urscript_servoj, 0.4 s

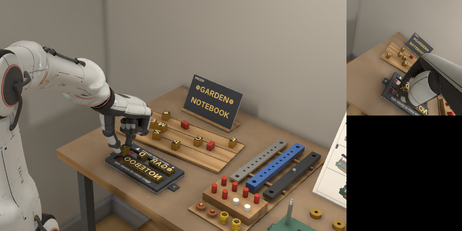R joints -25 -12 134 -48 32 48, 508 160 66, 4 -2 -100, 100 -2 4, 8, tips 21 45 176, 23 85 178, 9 64 89, -14 61 79, -31 59 72. Torso joints 380. Base. Camera -347 -662 870, 68 52 -52, 62 -78 3
servoj([-0.4432, -0.2022, 2.3301, -0.8310, 0.5557, 0.8446])
rq_move(240)
set_thumb([0.021, 0.045, 0.176])
set_index([0.023, 0.085, 0.178])
set_middle([0.009, 0.064, 0.089])
set_ring([-0.014, 0.061, 0.079])
set_little([-0.031, 0.059, 0.072])
set_torso([0.380])
set_base([0.000, 0.000, 0.0000])

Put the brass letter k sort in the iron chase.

servoj([-0.4296, -0.2206, 2.3455, -0.7420, 0.5187, 0.7394])
rq_move(255)
set_thumb([0.024, 0.058, 0.172])
set_index([0.024, 0.073, 0.174])
